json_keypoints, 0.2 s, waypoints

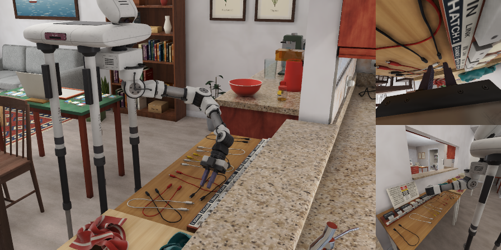R 723 -184 776, -10 -70 -71, 99 -15 0, 24. Base. Camera 1321 -1523 1564, -43 84 -33, 89 45 -1
{"arm": {"points": [735.3, -100.5, 860.8, 701.4, -181.2, 775.8, 744.7, -187.6, 776.0]}, "base": [0.0, 0.0, 0.000]}

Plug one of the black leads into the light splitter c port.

{"arm": {"points": [735.7, -117.2, 840.2, 702.7, -198.2, 755.1, 746.1, -204.2, 755.3]}}
